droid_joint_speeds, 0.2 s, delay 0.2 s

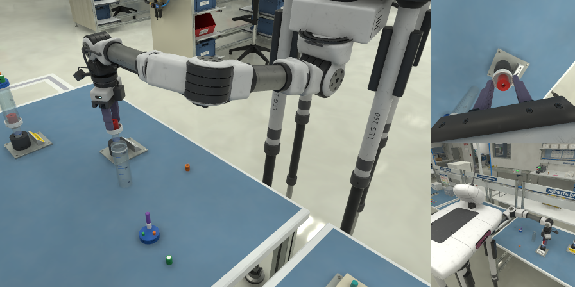R joints 15 102 93 86 78 88 143, 544 -482 116, 0 0 -100, -89 -45 0, 41. Torso joints 646. Base. Camera 1116 260 642, -69 -46 -56, -56 83 1

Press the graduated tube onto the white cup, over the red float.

[-0.24, 0.17, -0.19, 0.04, -0.15, 0.18, 0.16, 0.63, 0.000, 0.000, 0.000, 0.00]
